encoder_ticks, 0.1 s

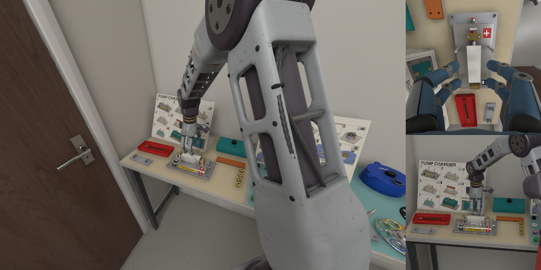R joints -5 27 104 0 49 -135, 820 48 121, 1 0 -100, -76 65 -1, 46, tips 18 -31 146, 18 31 147, -18 31 146, -18 -31 147. Torso joints 410. Base. Head -18 33. Camera 296 162 541, 80 -26 -54, -31 -95 0
1989,2357,3229,2045,2602,518,46,18,-31,146,18,31,147,-18,31,146,-18,-31,147,410,0,0,2048,1840,2422

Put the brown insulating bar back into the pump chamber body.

2019,2341,3238,2046,2611,487,47,18,-31,146,18,31,147,-18,31,146,-18,-31,147,410,0,0,2048,1842,2422
